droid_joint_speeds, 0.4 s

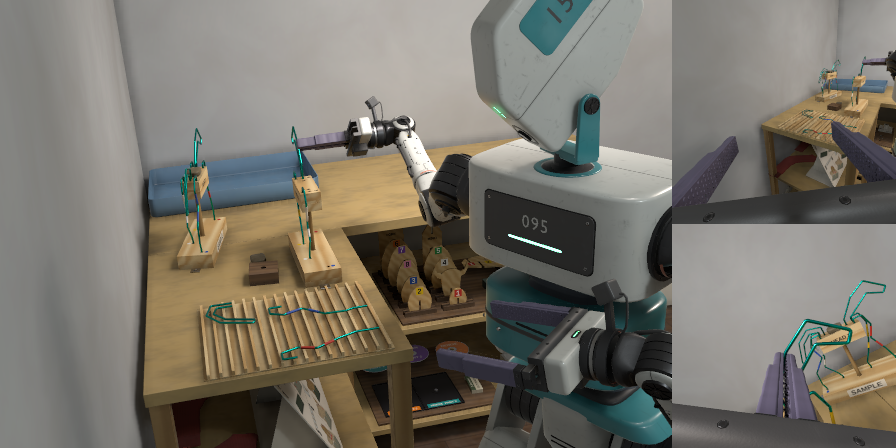R joints -47 41 134 55 -77 89 -28, -26 -827 1112, 89 -46 -1, -37 -69 -62, 3. L joints 14 21 6 135 -83 82 -24, 349 54 1089, 16 -98 -15, -98 -17 8, 128. Torso joints 334. Base. Camera 1067 683 1639, -57 -73 -37, -77 64 -7

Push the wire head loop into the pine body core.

[0.03, -0.02, -0.03, 0.00, -0.01, -0.01, -0.02, 1.00, 0.00, 0.00, 0.00, 0.00, 0.00, 0.00, 0.00, 0.00, 0.000, 0.000, 0.000, 0.000]
